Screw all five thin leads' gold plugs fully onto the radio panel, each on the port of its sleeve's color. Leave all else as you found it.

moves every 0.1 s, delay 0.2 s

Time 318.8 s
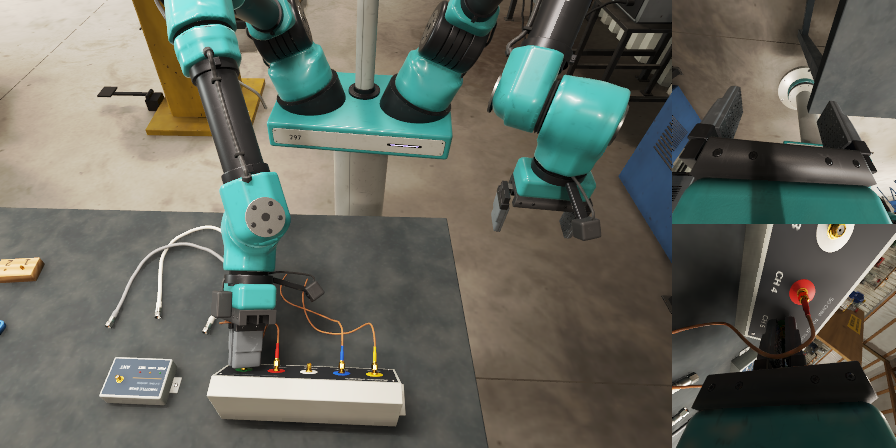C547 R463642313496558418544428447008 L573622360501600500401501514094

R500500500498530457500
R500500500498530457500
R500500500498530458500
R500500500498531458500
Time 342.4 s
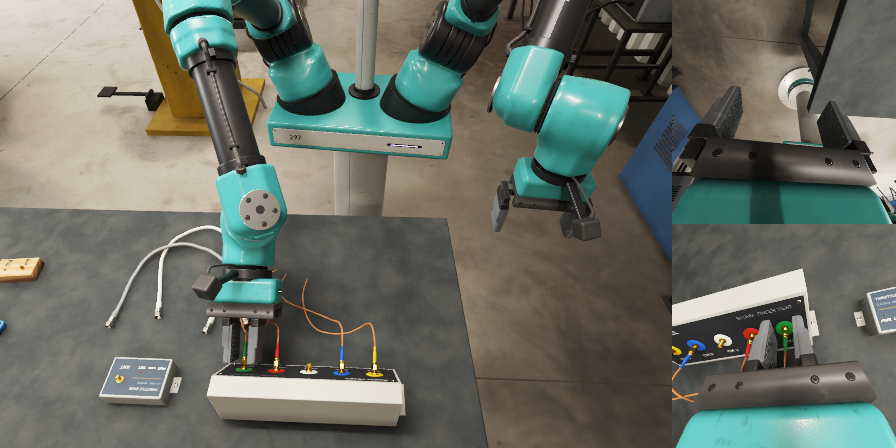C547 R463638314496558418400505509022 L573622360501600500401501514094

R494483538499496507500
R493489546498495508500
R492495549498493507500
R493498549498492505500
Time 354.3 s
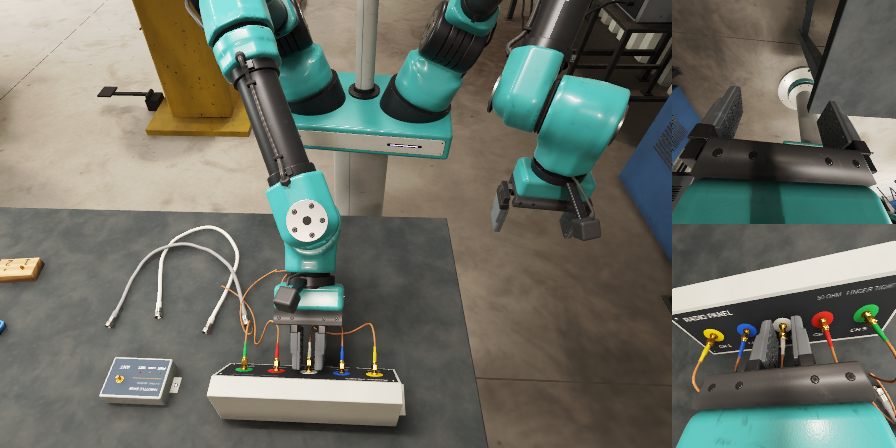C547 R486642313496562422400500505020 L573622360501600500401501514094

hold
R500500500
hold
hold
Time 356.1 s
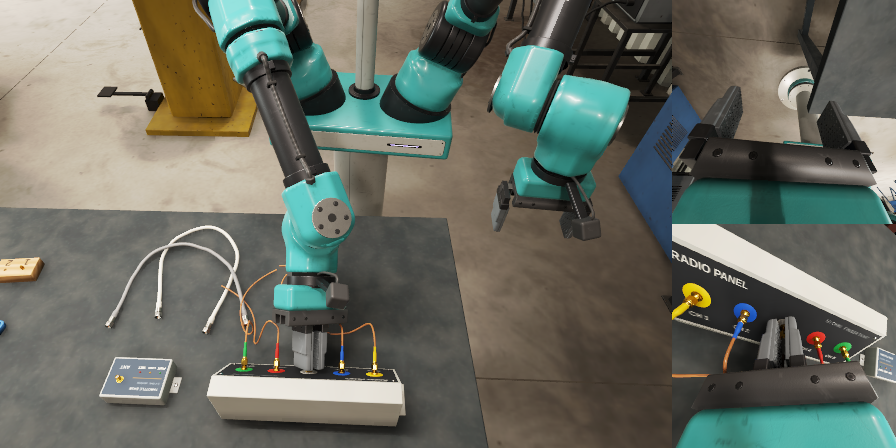C547 R486642312496558418414456473008 L573622360501600500401501514094

R500500500498526464500
R500499500499526464500
R500500500499526464500
R499500500498525464500
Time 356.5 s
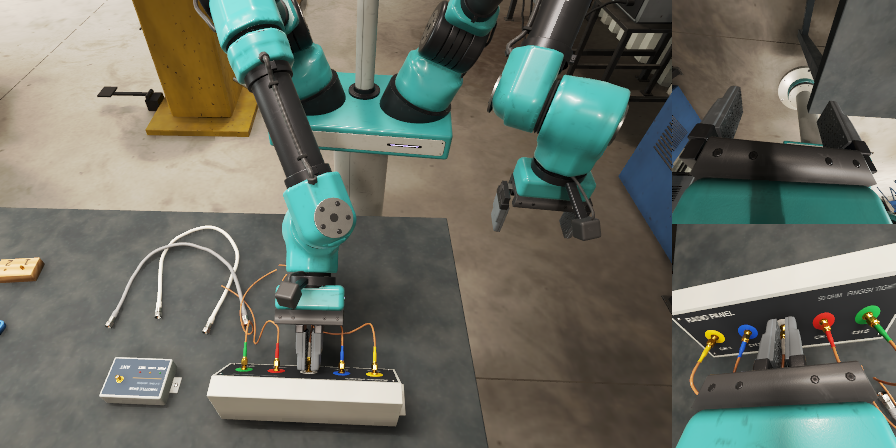C547 R486642312496558418401508510008 L573622360501600500401501514094

R499500500498526464500
R499500500499526464500
R499500500499524467510
R499500500500512483508
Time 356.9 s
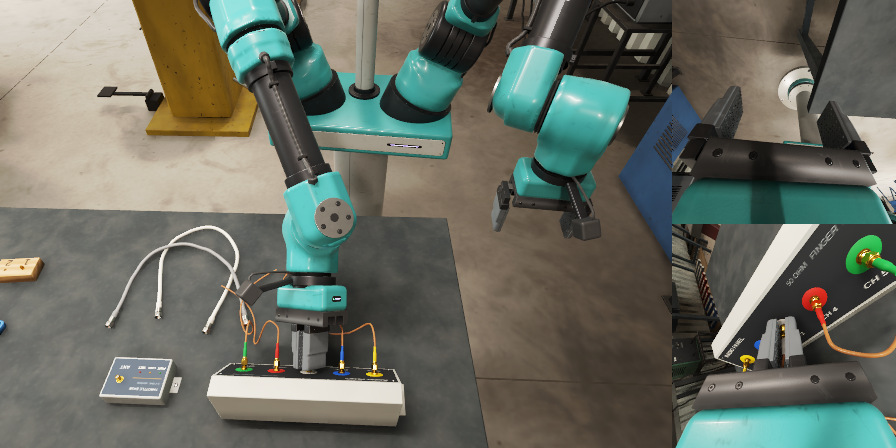C547 R486642312496558418430557543008 L573622360501600500401501514094

R499500500500498503500
R500500500501484522500
R501500500502474536500
R500500500502471542500
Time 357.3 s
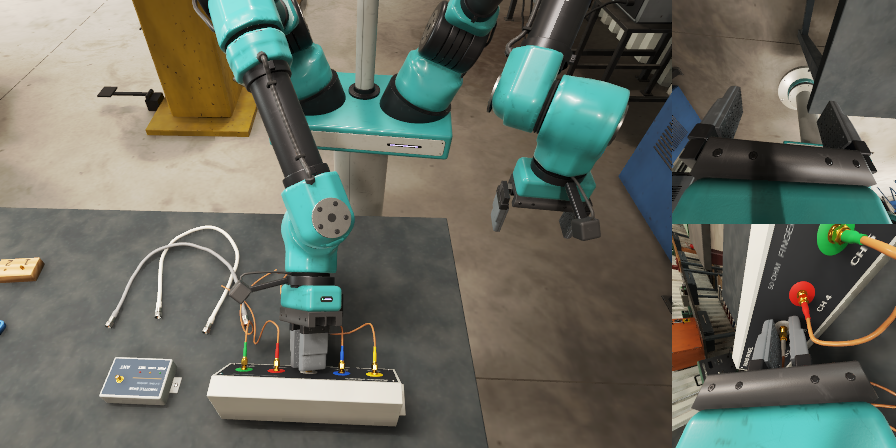C547 R486642312496558418443566549016 L573622360501600500401501514094

R500500500501470543500
R500500500502470542500
R500500500502470542500
R500500500502470542500
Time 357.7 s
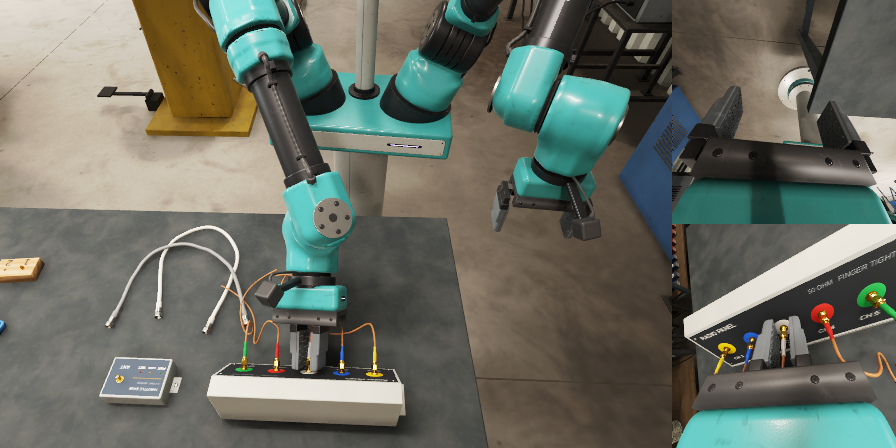C547 R486642312496558418404521520016 L573622360501600500401501514094

R500500500502470542500
R500500500502470542500
R500500500502469542500
R500500500502469542500
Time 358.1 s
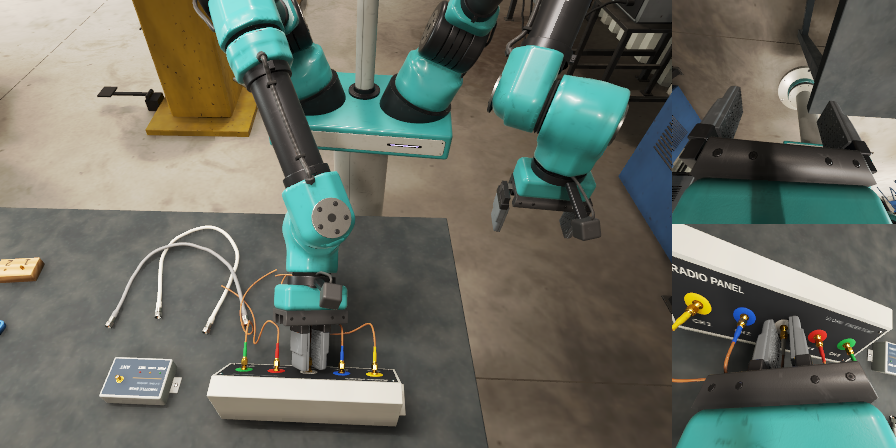C547 R486642312496558419412459475016 L573622360501600500401501514094

R500500500501470542500
R500500500501470542500
R500500500502470543500
R500500500502470543500
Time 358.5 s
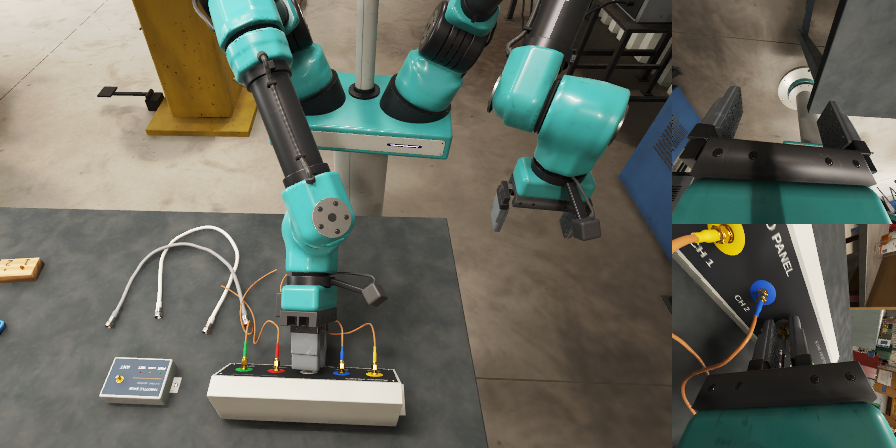C547 R486642312496558418482419444016 L573622360501600500401501514094

R500500500502472539485
hold
R500500500500501499500
R500500500499515478500
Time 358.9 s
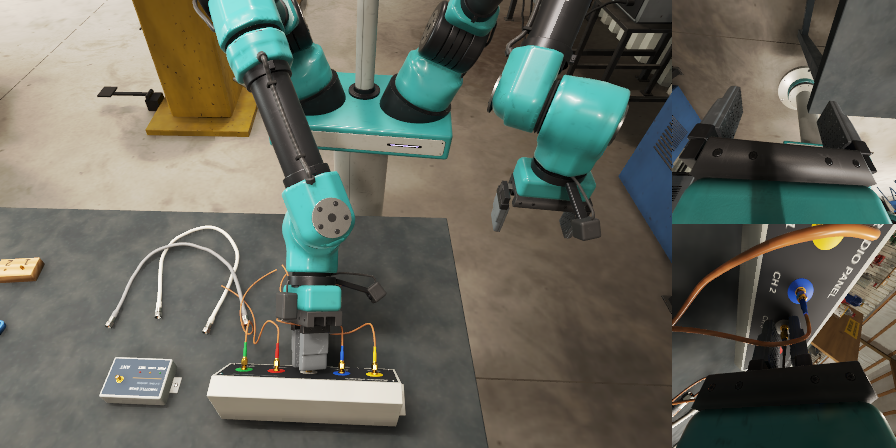C547 R486642312496558419551431448011 L573622360501600500401501514094

R500500500498525464500
R500500500498530458500
R500500500499530458500
R500500500498530457500
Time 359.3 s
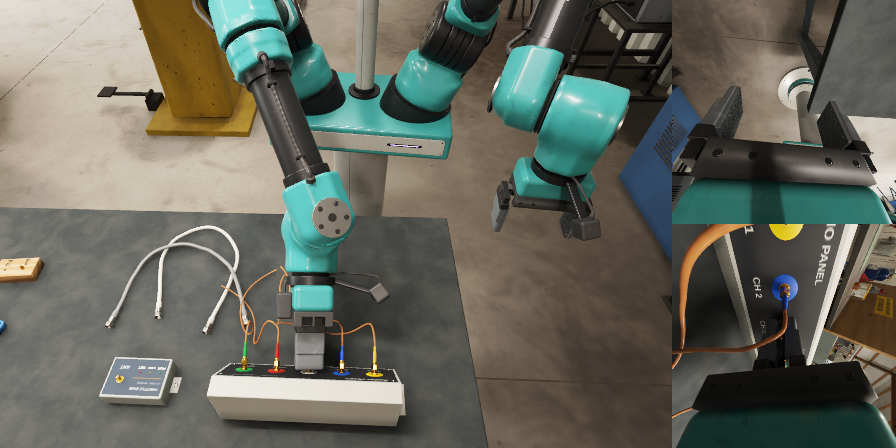C547 R486642312496558418508419442008 L573622360501600500401501514094

R500500500498530458500
R500500500499531458500
R500500500498530458500
R500500500498530457500
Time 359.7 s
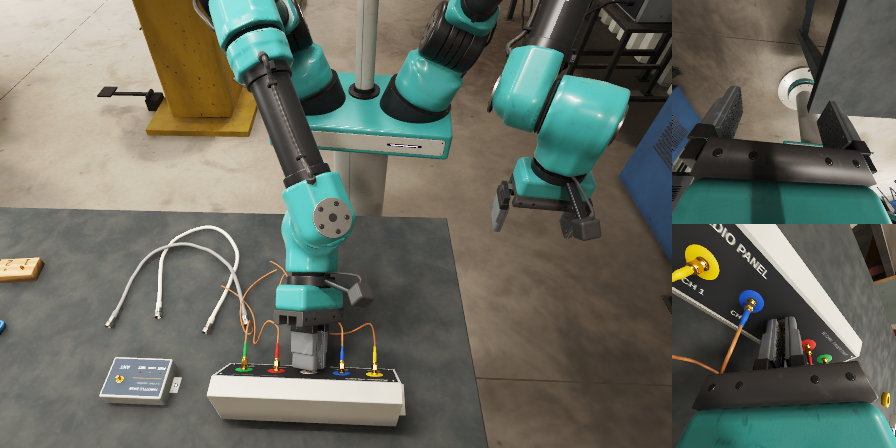C547 R486642312496558418434437458008 L573622360501600500401501514094

R500500500498531457500
R500500500499530458500
R500500500498530457500
R499499500498530457500
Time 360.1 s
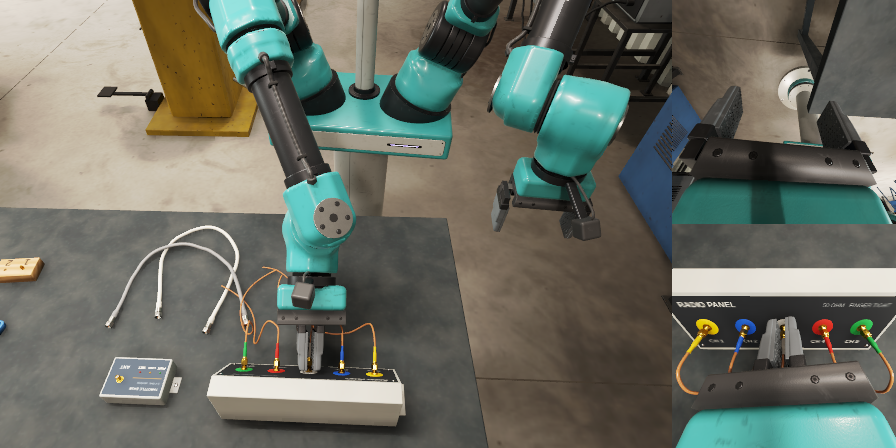C547 R486642312496558418401485494008 L573622360501600500401501514094

R499500500499530458500
R499500500499531458500
R499500500498529461500
R499500500499518475500
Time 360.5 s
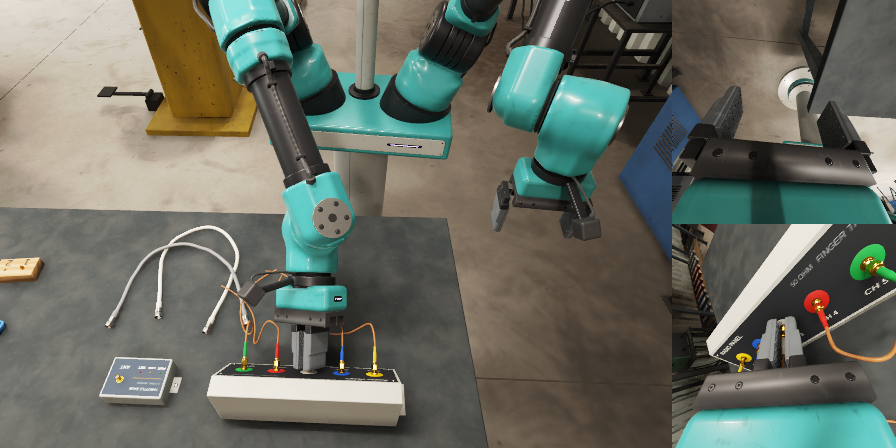C547 R486642312497558419426553541008 L573622360501600500401501514094

hold
hold
hold
R499500500500497504510
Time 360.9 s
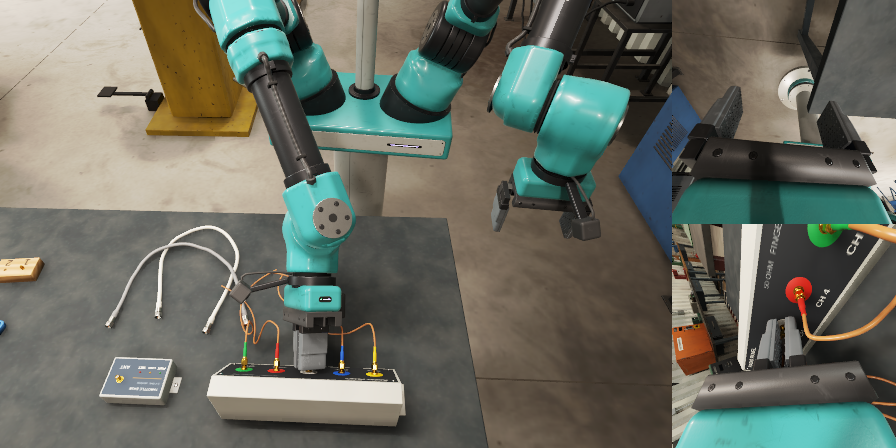C547 R486642312496558418456572553008 L573622360501600500401501514094

R499500500500493511508
R499500500501483524500
R500500500502474536500
R500500500502471542500
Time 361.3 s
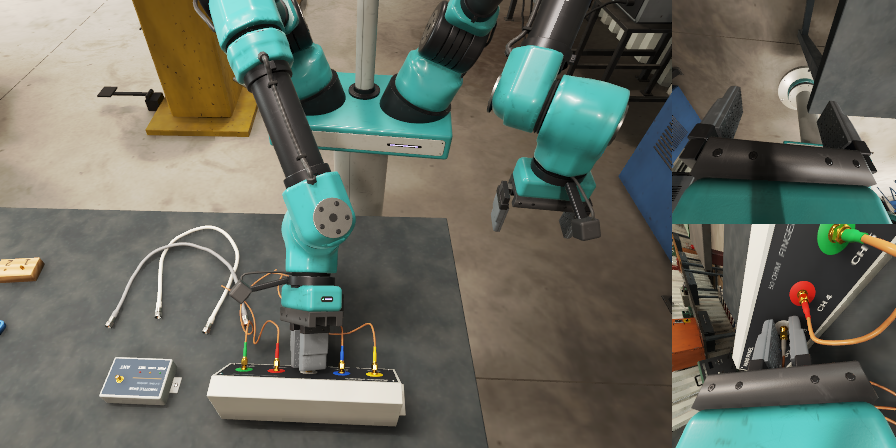C547 R486642312496557418443566549016 L573622360501600500401501514094

R500500500502470542500
R500500500502470542500
R500500500502470542500
R501500501502469543500
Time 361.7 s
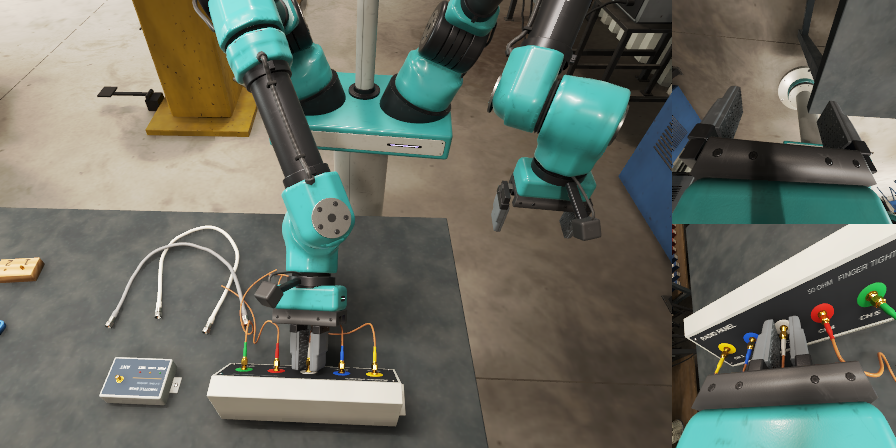C547 R486642312496558419402514515016 L573622360501600500401501514094

R500500500501469543500
R500500500501470542500
R500500500502470542500
R500500500502470542500
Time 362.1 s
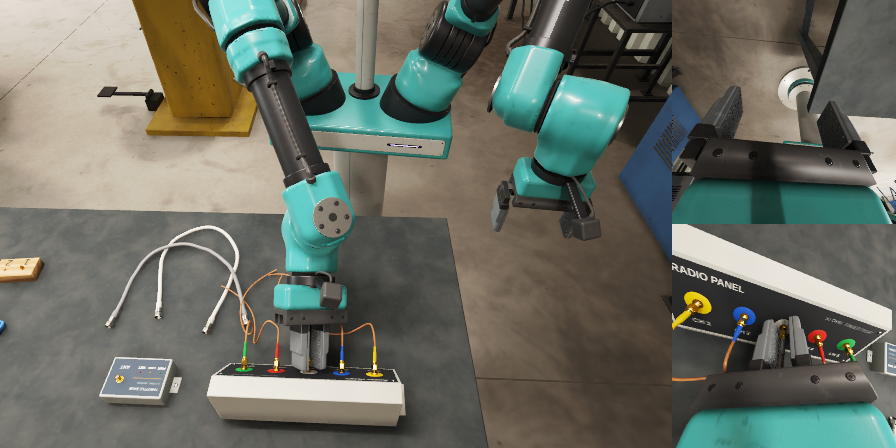C547 R486642312496557418418452470016 L573622360501600500401501514094

R500500500502470543500
R500500500502470543500
R500500500502469542500
R500500500502470542500
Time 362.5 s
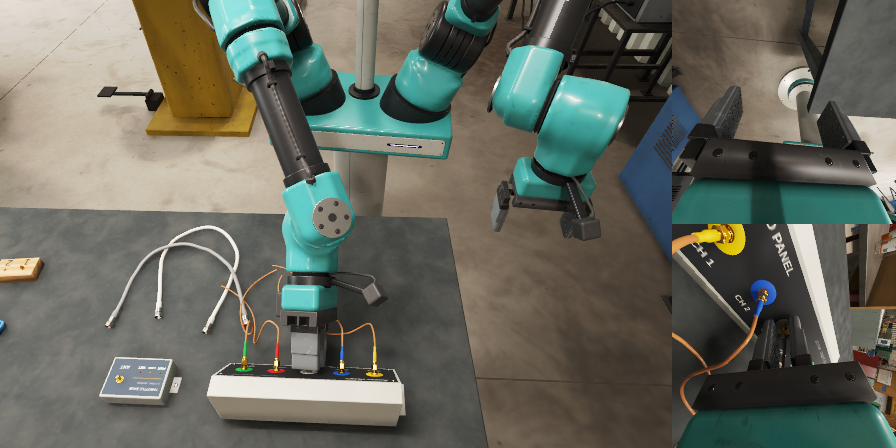C547 R486642312496558419482419444016 L573622360501600500401501514094

R500500500501472539485
R500500500501485521500
R500500500500501499500
R500500500499516478500
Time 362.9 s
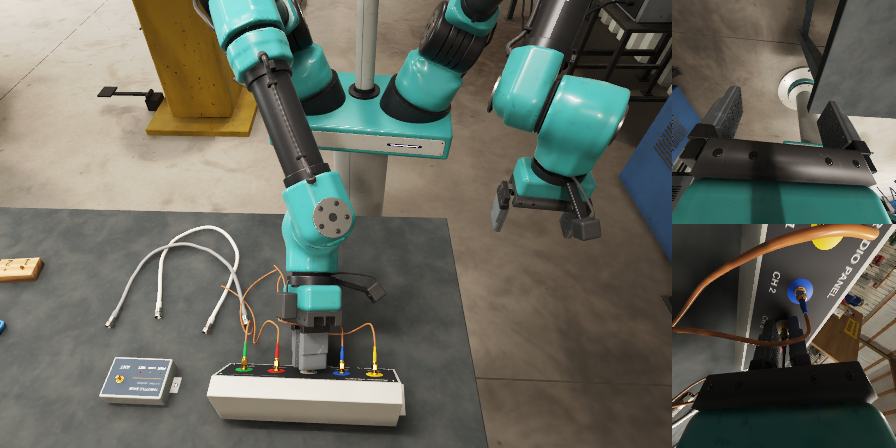C547 R486642312497558418551431449010 L573622360501600500401501514094

R500500500499526464500
R500500500498529459500
R499500500498530458500
R500500500498530458500
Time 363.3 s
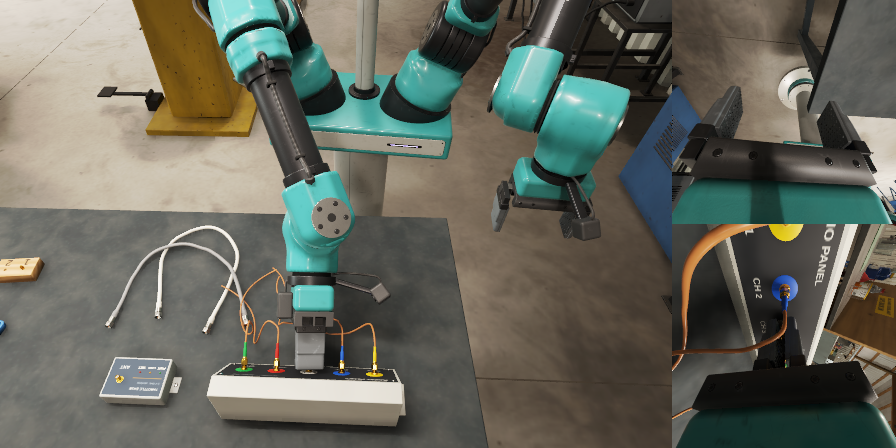C547 R486642312496558419507419442008 L573622360501600500401501514094

R500500500498530457500
R500500500499530457500
R499500500499530458500
R499500500498531458500
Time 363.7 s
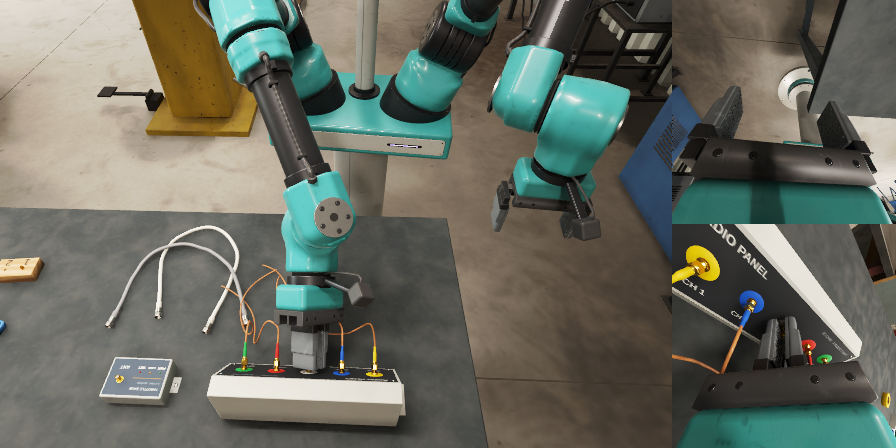C547 R486642312497557418434437459008 L573622360501600500401501514094

R500500500498530458500
R500500500499530457500
R500500500499530458500
R499500500498531458500
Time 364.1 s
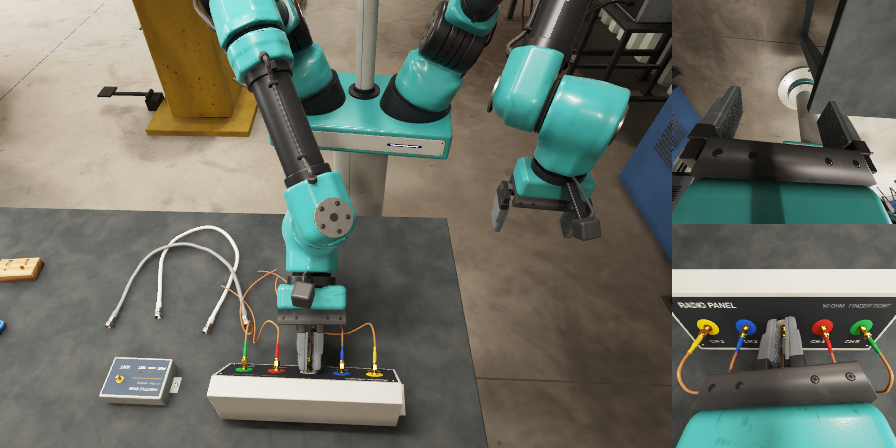C547 R486642312497557418400493499008 L573622360501600500401501514094

R499500500498531457500
R500500500498530457500
R500500500499527461510
R500500500500514480508
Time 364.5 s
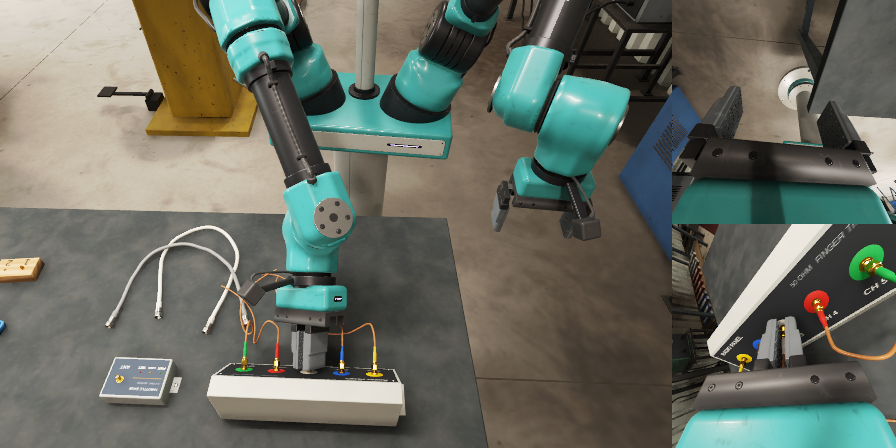C547 R486642312496558418426554541008 L573622360501600500401501514094

R500500500500499502500
R500501500501485522500
R500501500502475536500
R500500500502470541500
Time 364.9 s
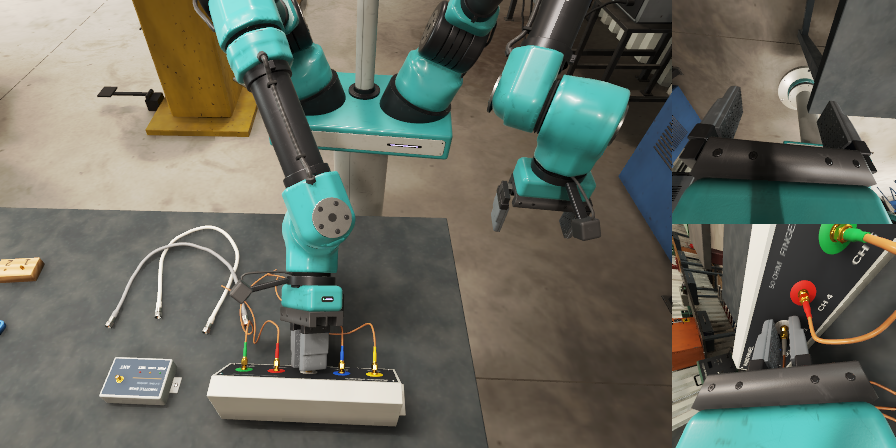C547 R486642312496558418443566549016 L573622360501600500401501514094

R500500501502469542500
R500500500501470543500
R500500500501470543500
R500500500502469543500
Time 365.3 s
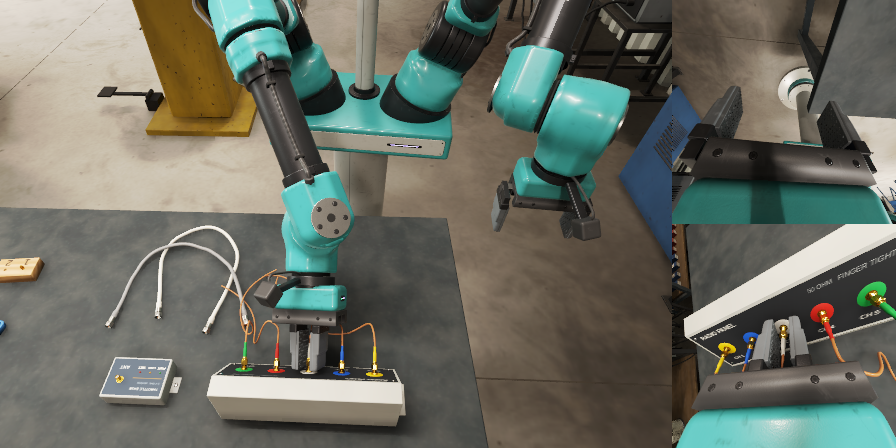C547 R486642312496558419402514515016 L573622360501600500401501514094

R499500500502470542500
R500500500502470542500
R501500500502470543500
R500499500502470543500
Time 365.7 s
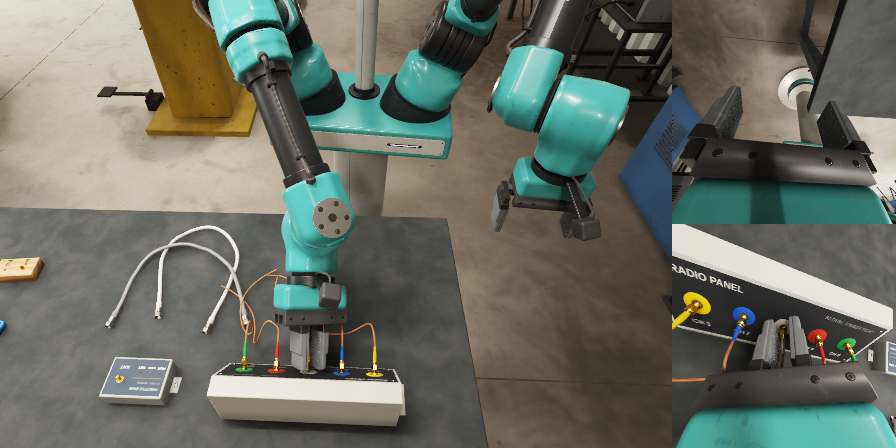C547 R486642312496558418417452470016 L573622360501600500401501514094

R500500500502469542500
R500500500502469542500
R500500500502470542500
R500500500501470542500
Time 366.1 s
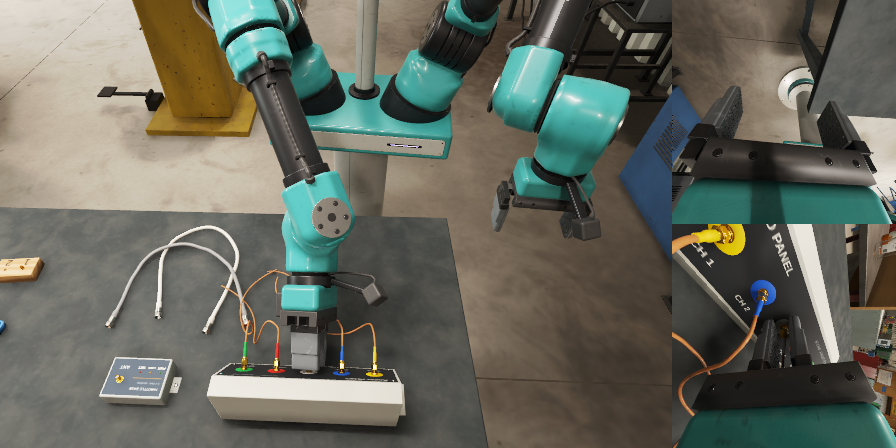C547 R486642312497558419482420443016 L573622360501600500401501514094

R500500500501472539485
R500500500
R500500499500501499500
R500500500500516478500
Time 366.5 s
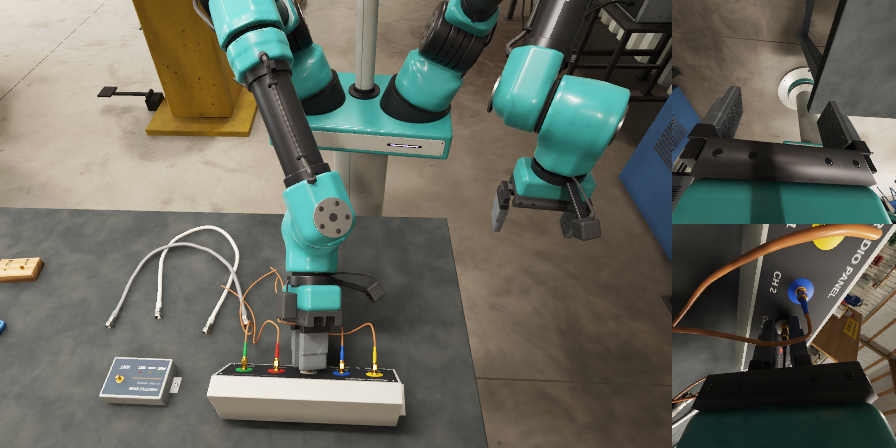C547 R486642312497558418551431449010 L573622360501600500401501514094

R500500500499526464500
R499500500498530459500
R500500500498530457500
R500500500498530457500
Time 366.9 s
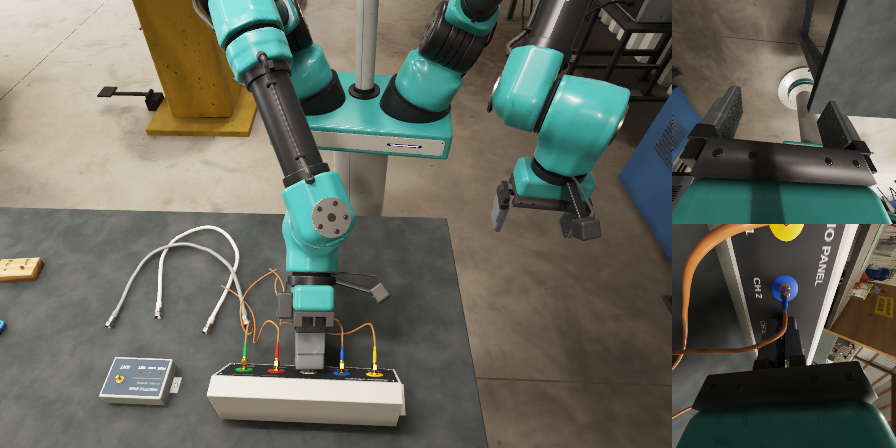C547 R486642312496558419508419442008 L573622360501600500401501514094

R500500500498531458500
R499500500499530458500
R500500500499530457500
R499500500498530458500
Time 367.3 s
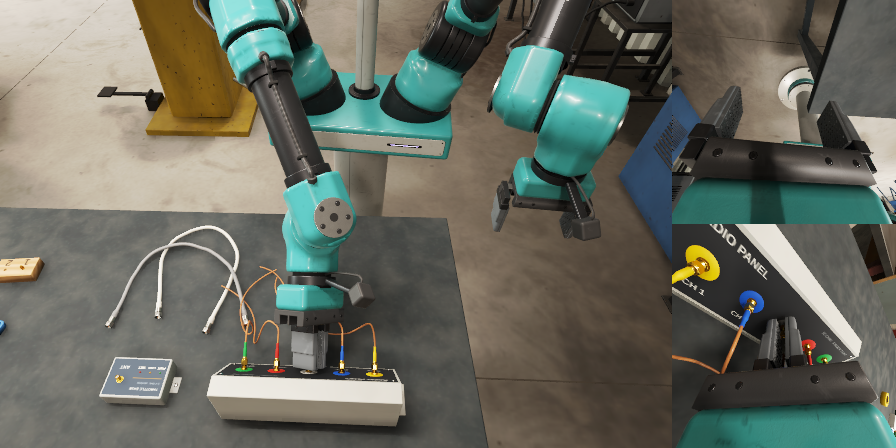C547 R486642312496558418434437459008 L573622360501600500401501514094

R500500500498531457500
R500500500499530458500
R500500500499530458500
R499500500498531457500
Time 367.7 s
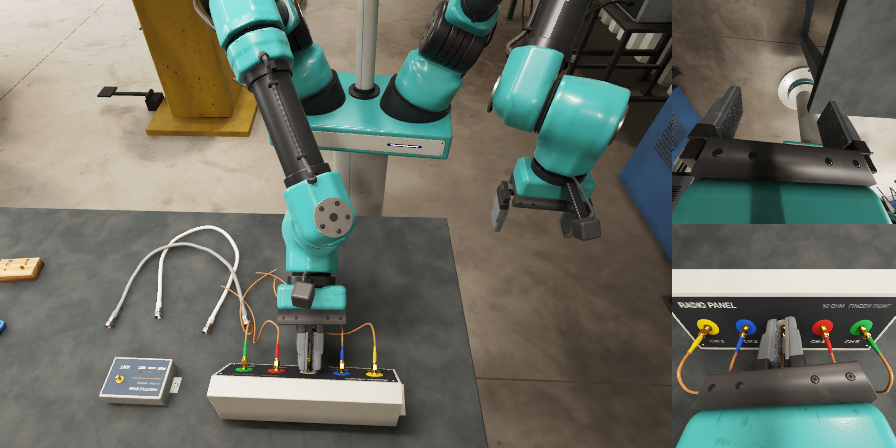C547 R486642312496558418400493500008 L573622360501600500401501514094

R499500500498530458500
R500500500499530458500
R500500500499528461500
R500500500499517476500
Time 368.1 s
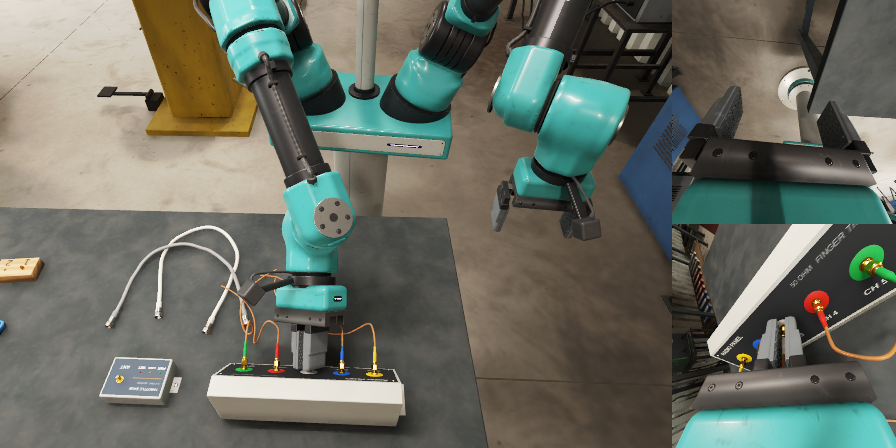C547 R486642312496558418426553541008 L573622360501600500401501514094

R500500500500506491500
hold
R499500500500500500500
hold
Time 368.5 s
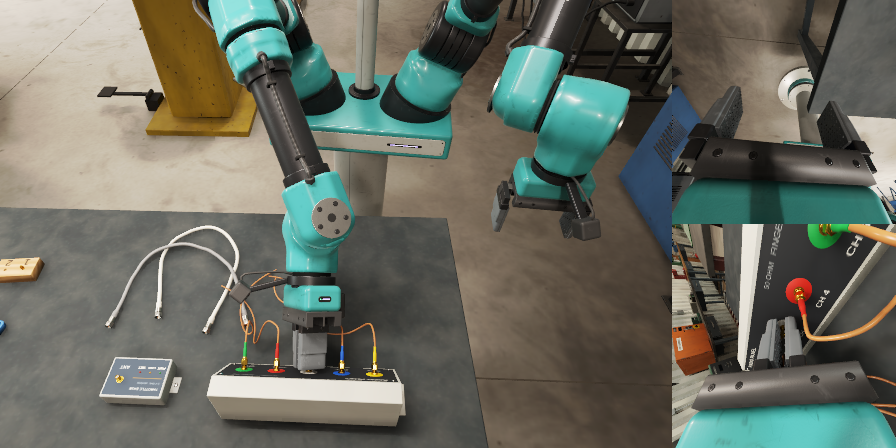C547 R486642312496558419456572553008 L573622360501600500401501514094

hold
R500500500500497504510
R500500500500493511508
R500500500501484524500
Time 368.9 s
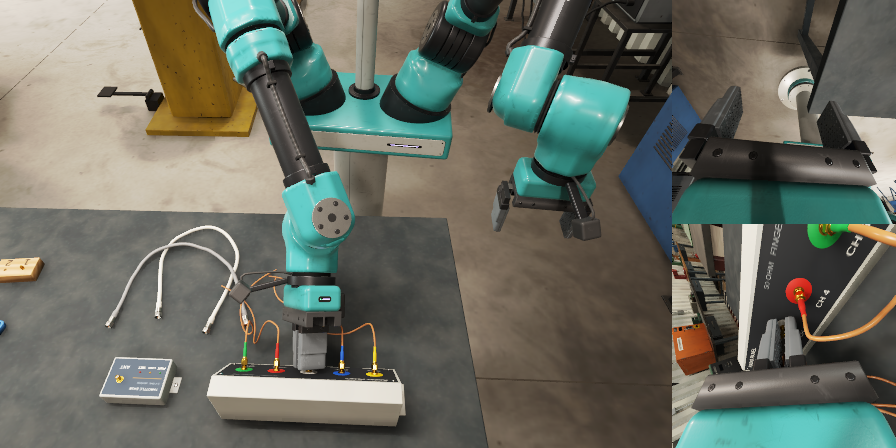C547 R486642312496558418455572553008 L573622360501600500401501514094

R500501500502475536500
R500500500502471541500
R500500500502469542500
R500500500502469542500
